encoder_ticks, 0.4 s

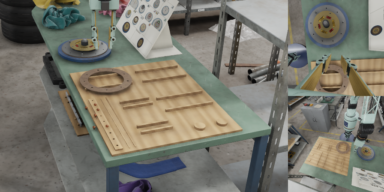R joints -51 40 103 2 37 -69, 509 598 113, -1 1 -100, 88 48 -1, 45. Torso joints 164. Base. Camera 1235 -1117 919, -26 83 -50, 95 32 4
1469,2502,3226,2066,2467,1263,45,164,0,0,2048

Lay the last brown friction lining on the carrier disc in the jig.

1549,2511,3209,2045,2472,1195,45,164,0,0,2048
